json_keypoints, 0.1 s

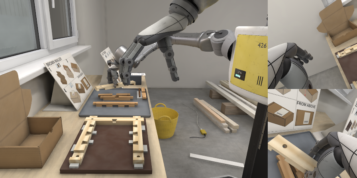R 612 -542 96, 0 -1 -100, 33 -94 1, 30, tips 15 28 134, 25 74 135, 6 74 135, -11 47 60. L 603 202 331, 0 0 -100, -100 0 0, 104, tips 9 10 133, 25 -112 135, 6 -113 135, -11 -113 131. Base. Camera 743 645 448, -21 -93 -31, -98 22 1
{"right": {"points": [612.5, -540.6, 216.1, 603.6, -518.3, 95.9, 620.2, -565.6, 96.3], "thumb": [14.8, 27.6, 134.1], "index": [25.1, 74.1, 135.3], "middle": [6.1, 73.8, 135.3], "ring": [-11.0, 46.9, 60.3]}, "left": {"points": [603.2, 201.5, 450.9, 541.0, 201.7, 331.0, 664.7, 201.8, 330.7], "thumb": [8.8, 9.9, 133.1], "index": [24.9, -112.5, 134.8], "middle": [6.5, -112.6, 135.3], "ring": [-11.4, -113.2, 131.3]}, "base": [0.0, 0.0, 0.000]}

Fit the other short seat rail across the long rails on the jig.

{"right": {"points": [617.0, -502.3, 215.9, 608.1, -486.8, 95.9, 624.9, -517.5, 95.8], "thumb": [15.8, 57.6, 124.2], "index": [23.5, 59.2, 131.4], "middle": [5.7, 58.2, 129.5], "ring": [-10.9, 47.0, 60.4]}, "left": {"points": [603.0, 201.5, 450.9, 540.8, 201.7, 331.1, 664.5, 201.8, 330.8]}, "base": [0.2, 0.1, 0.000]}
